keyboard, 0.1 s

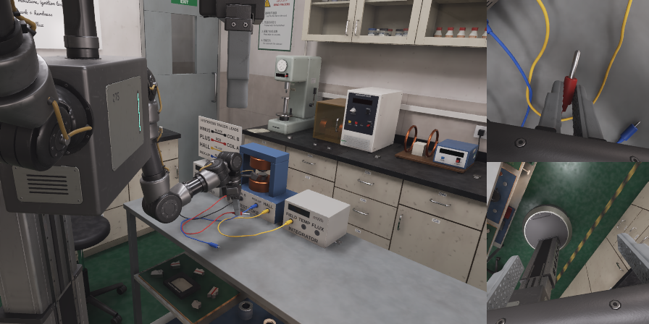R -3 52 418, 0 100 0, -1 0 -100, 110. L 5 627 1232, 18 98 -2, -6 0 -100, 12. Base. Camera 709, 1 32 95, 100 -4 0

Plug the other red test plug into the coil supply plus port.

L> a15 r1 w22 q5 x12
